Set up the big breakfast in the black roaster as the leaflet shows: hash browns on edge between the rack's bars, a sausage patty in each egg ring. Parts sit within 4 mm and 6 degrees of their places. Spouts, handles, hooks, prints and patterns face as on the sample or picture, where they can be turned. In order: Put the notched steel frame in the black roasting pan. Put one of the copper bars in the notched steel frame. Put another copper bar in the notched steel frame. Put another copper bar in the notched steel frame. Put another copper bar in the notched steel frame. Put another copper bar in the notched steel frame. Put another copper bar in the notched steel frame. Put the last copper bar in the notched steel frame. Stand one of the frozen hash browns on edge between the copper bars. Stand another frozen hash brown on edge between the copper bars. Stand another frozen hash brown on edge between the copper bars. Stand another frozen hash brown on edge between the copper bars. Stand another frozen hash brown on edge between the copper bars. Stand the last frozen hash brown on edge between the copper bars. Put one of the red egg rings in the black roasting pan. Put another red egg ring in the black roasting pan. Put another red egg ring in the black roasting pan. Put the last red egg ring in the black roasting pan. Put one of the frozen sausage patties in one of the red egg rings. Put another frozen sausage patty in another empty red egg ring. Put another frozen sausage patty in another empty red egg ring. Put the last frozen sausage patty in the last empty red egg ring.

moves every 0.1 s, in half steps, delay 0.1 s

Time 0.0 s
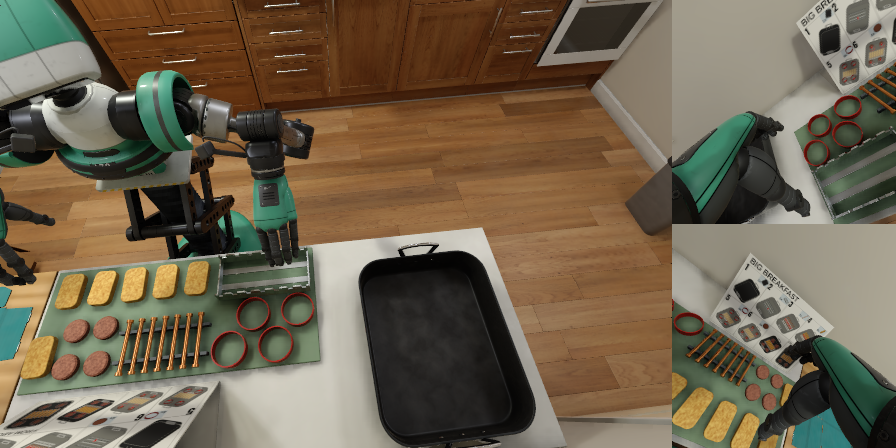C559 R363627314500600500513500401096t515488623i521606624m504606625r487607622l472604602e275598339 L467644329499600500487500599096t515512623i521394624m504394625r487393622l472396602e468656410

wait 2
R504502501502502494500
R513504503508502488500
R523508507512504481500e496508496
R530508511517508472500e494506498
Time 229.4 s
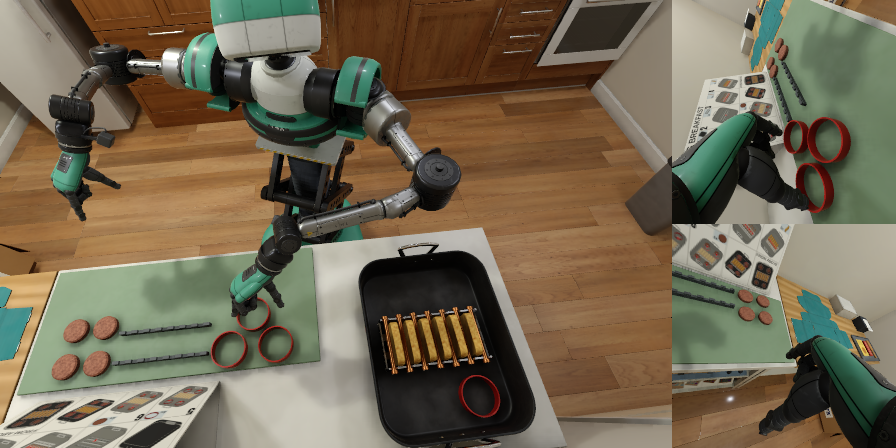C559 R349660363501600499455499411065t515493625i515601625m506544574r490540566l479539560e337636464 L450684304508590456598501520063t515507624i515401626m506457574r490460566l479461560e550638359

L471560509499510501500
L488546505499508501500
L499524501
hold
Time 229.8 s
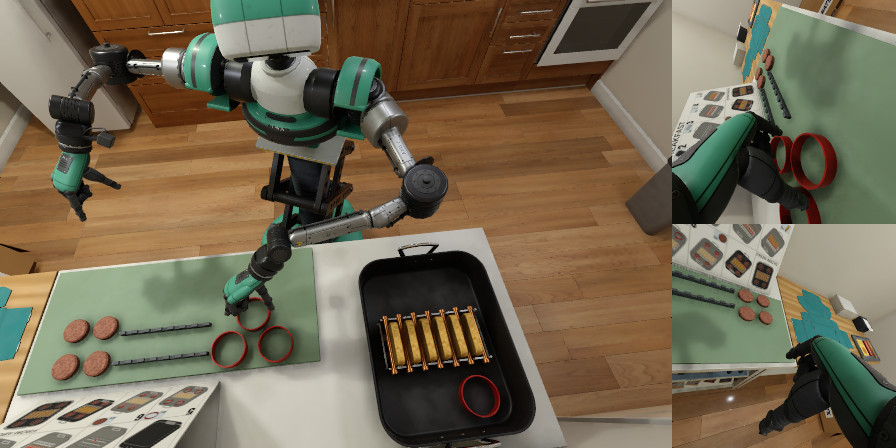C559 R349660363501600499455499411065t515493625i515601625m506544574r490540566l479539560e337636464 L444695305504590456599501513063t515507624i515401626m506457574r490460566l479461560e545643357

L500500500
hold
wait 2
L501506501
L501512501
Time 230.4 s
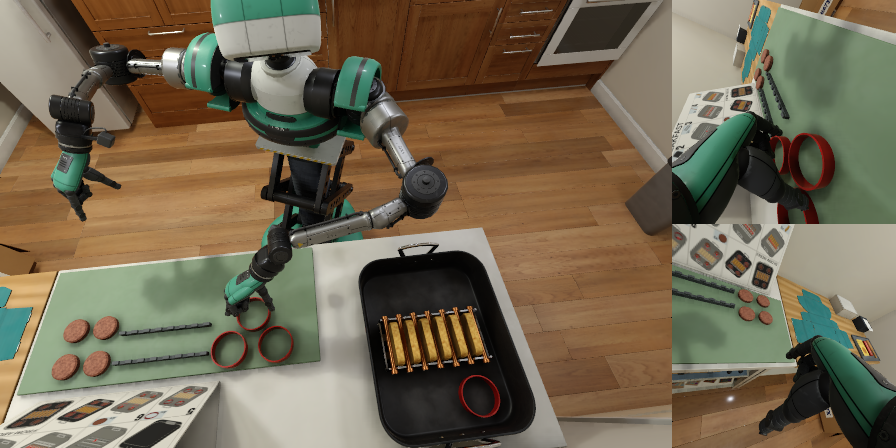C559 R349660363501600499455499411065t515493625i515601625m506544574r490540566l479539560e337636464 L444696305504590456599502512063t515507624i515401626m506457574r490460566l479461560e545643357

L500520503500502500500
L501524501
L501526501
L501524501
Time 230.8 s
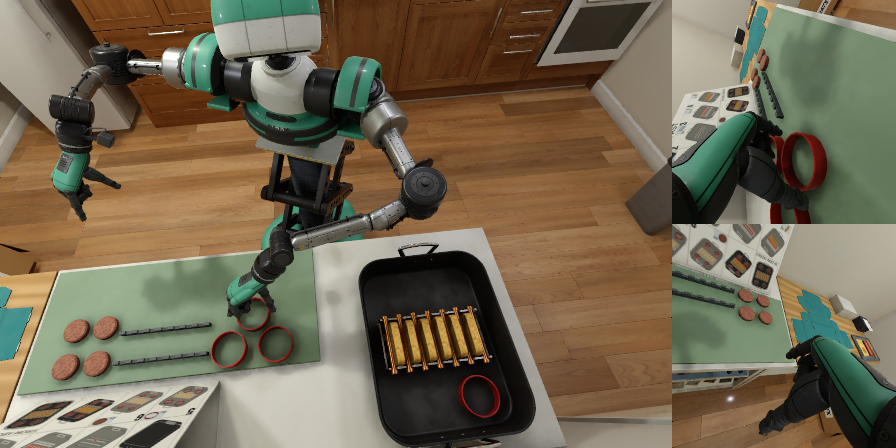C559 R349660363501600499455499411065t515493625i515601625m506544574r490540566l479539560e337636464 L444700306504590456599502512063t515507624i515401626m506457574r490460566l479461560e545645357

L500518500
L500514500
L500508500
hold
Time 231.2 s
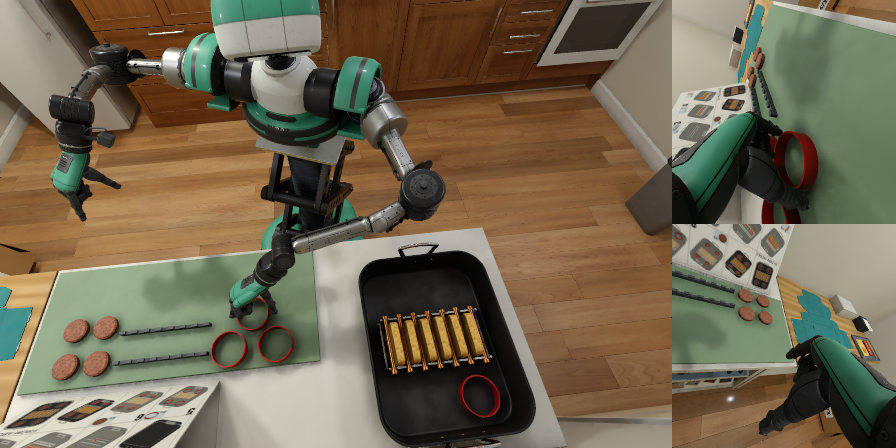C559 R349660363501600499455499411065t515493625i515601625m506544574r490540566l479539560e337636464 L444704306504590456599502512063t515507624i515401626m506457574r490460566l479461560e545647357

hold
Lt500497500i500500499
Lt500495500i500502500
Lt500495500
Lt500498500i500496499
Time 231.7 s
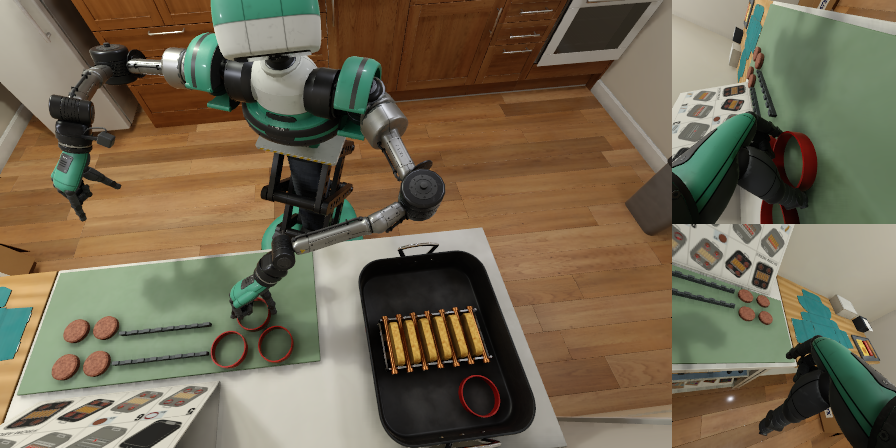C559 R349660363501600499455499411065t515493625i515601625m506544574r490540566l479539560e337636464 L444704306504590456599502512058t515504624i515404626m506457574r490460566l479461560e545647357

Lt500496501i500497499m500500499r500500499l500500499
Lt500495501i500499500m500500497r500500497l500500497
Lt500495501i500501501
Lm500500497r500500497l500500497
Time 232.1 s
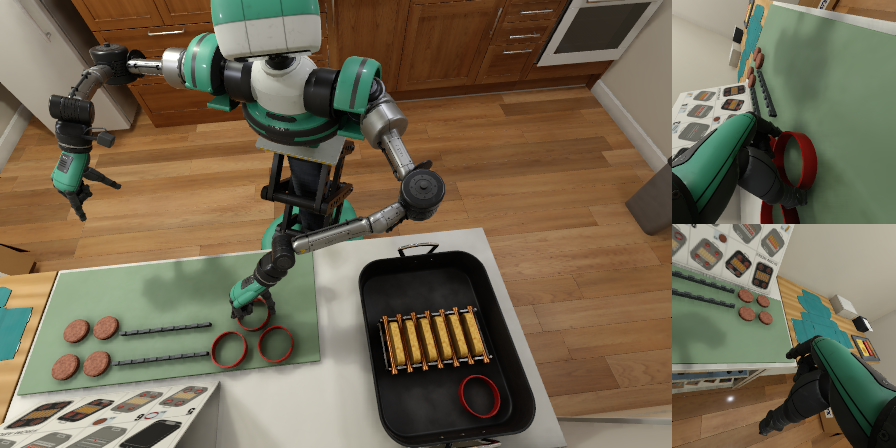C559 R349660363501600499455499411065t515493625i515601625m506544574r490540566l479539560e337636464 L444704306504590456599502512056t515502625i515403626m506457573r490460565l479461558e545647357

Lt500497500i500502500m500500497r500500497
Li500503501r500499498l500499498
Li500504501m500499498r500499498
Lt500497500
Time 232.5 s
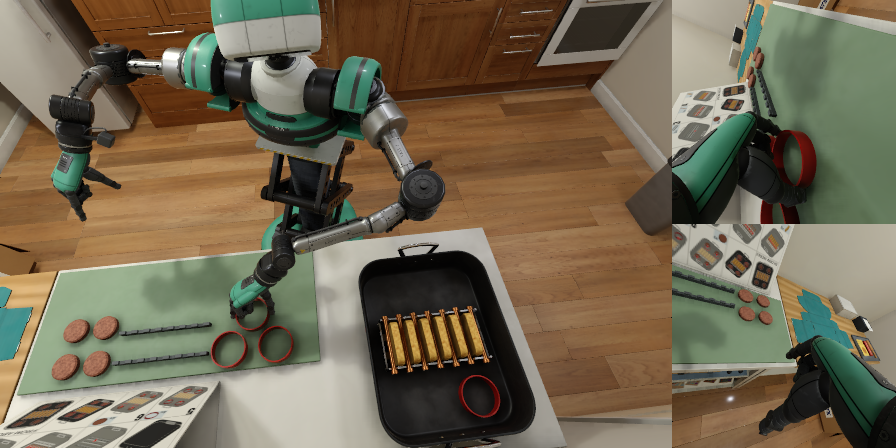C559 R349660363501600499455499411065t515493625i515601625m506544574r490540566l479539560e337636464 L444704306504590456599502512055t515500625i515403626m506457569r490460561l478460555e545647357

L500492500
L500480500e500484497
L504462498t500496500
L514452494
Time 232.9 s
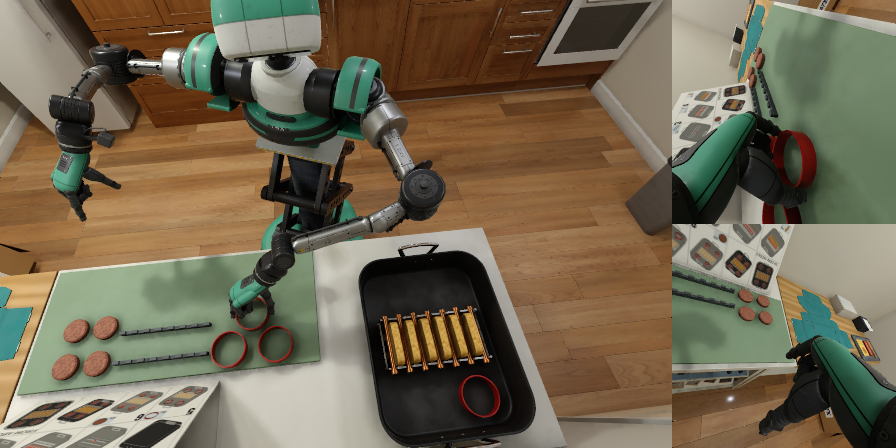C559 R349660363501600499455499411065t515493625i515601625m506544574r490540566l479539560e337636464 L444702306504590456599502512055t515500624i515404626m506456568r490459560l478459555e545646357

L533444484500498500500
L561444471501496499500
L581448460500492500500
L594458452500490500500
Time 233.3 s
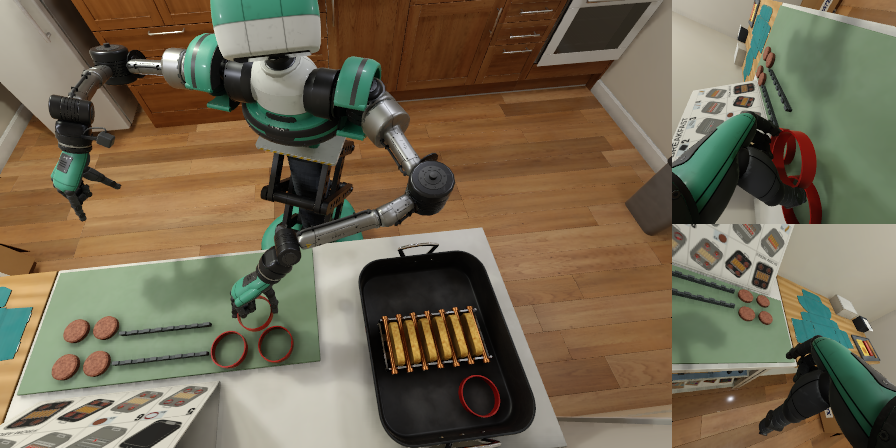C559 R349660363501600499455499411065t515493625i515601625m506544574r490540566l479539560e337636464 L450692303504590456599501513055t515500624i515404626m506456568r490459560l478459555e550641359

L598466450500488500500
L600470447501486499500e543484530
L602476449501484499500e539484529
L602476449499484499500
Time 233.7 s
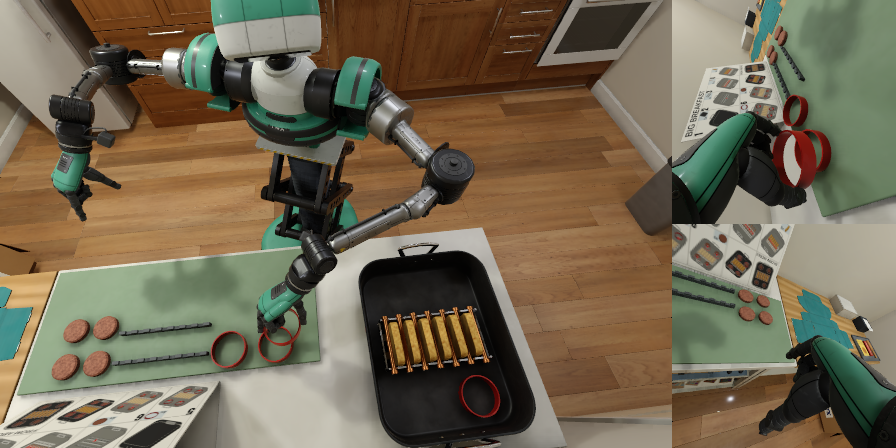C559 R349660363501600499455499411065t515493625i515601625m506544574r490540566l479539560e337636464 L470685293508590457598501521055t515500624i515404626m506456568r490459560l478459555e559639365

L600480450499484499500
L600476447500484500500
L600478447500486500500
L600478447500486500500
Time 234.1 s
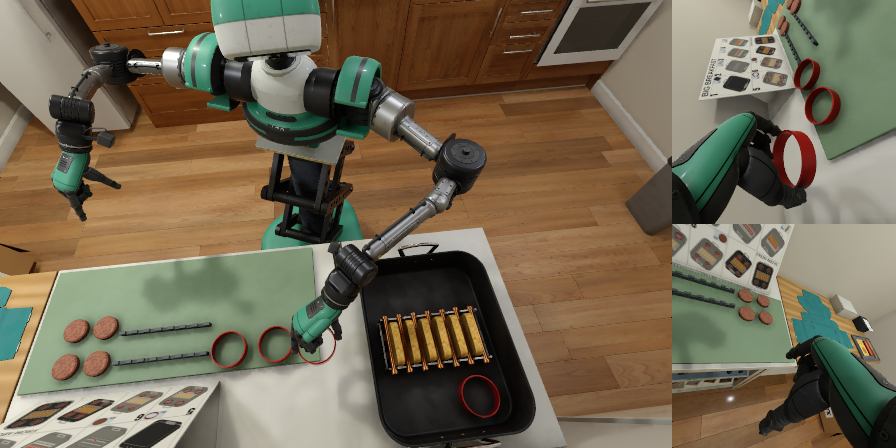C559 R349660363501600499455499411065t515493625i515601625m506544574r490540566l479539560e337636464 L490680283513590458595501531055t515500624i515404626m506456568r490459560l478459555e565637370

L602478449499484499500
L602480449499484499500e507490507
L602484449500484500500
L600488447500486500500
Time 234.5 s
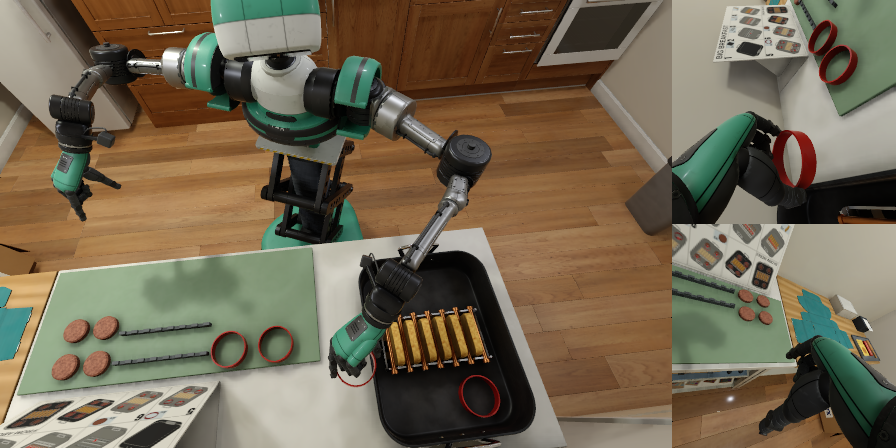C559 R349660363501600499455499411065t515493625i515601625m506544574r490540566l479539560e337636464 L511676272517590459591501541055t515500624i515404626m506456568r490459560l478459555e568637372

L594502452500486500500
L585518455499486499500
L573534463499488499500
L560550468499488499500
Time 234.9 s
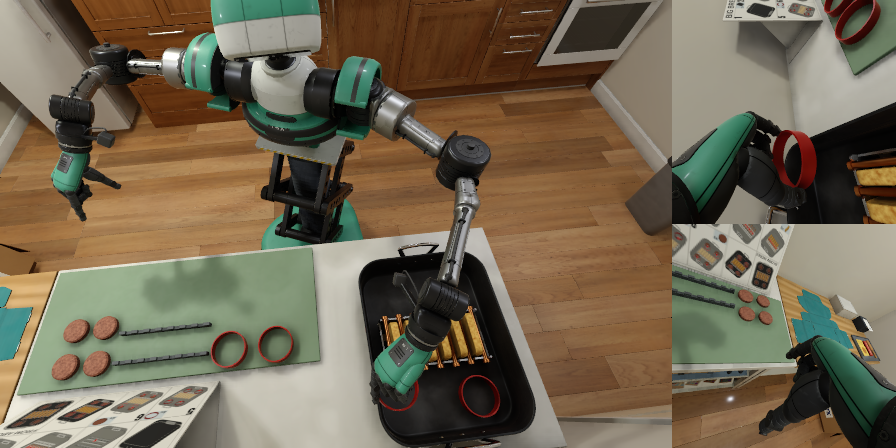C559 R349660363501600499455499411065t515493625i515601625m506544574r490540566l479539560e337636464 L530676263521590461587502550055t515500624i515404626m506456568r490459560l478459555e567637371

L545566476500488500500
L532576483500488500500
L516570491499490499500
L508556497499492499500e497510497
